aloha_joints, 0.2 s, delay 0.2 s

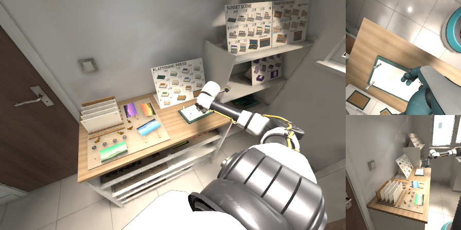R joints -8 64 99 41 -70 -143, 427 -611 155, 77 -44 -46, -47 10 -88, 72, tips 15 3 124, 24 90 125, 6 91 125, -10 40 66, -21 40 59. Torso joints 424. Base. Head -40 46. Camera 54 -58 707, 53 -44 -72, -64 -77 0
[-0.136, 1.113, 1.734, 0.721, -1.218, -2.492, 0.75, 0.015, 0.003, 0.124, 0.024, 0.090, 0.125, 0.006, 0.091, 0.125, -0.010, 0.040, 0.066, -0.021, 0.040, 0.059, 0.424, 0.000, 0.000, 0.000, -0.698, 0.804]

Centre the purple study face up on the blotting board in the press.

[-0.128, 1.107, 1.723, 0.722, -1.217, -2.504, 0.75, 0.015, 0.003, 0.124, 0.024, 0.090, 0.125, 0.006, 0.090, 0.125, -0.010, 0.040, 0.066, -0.022, 0.040, 0.059, 0.424, 0.008, -0.019, 0.090, -0.698, 0.804]
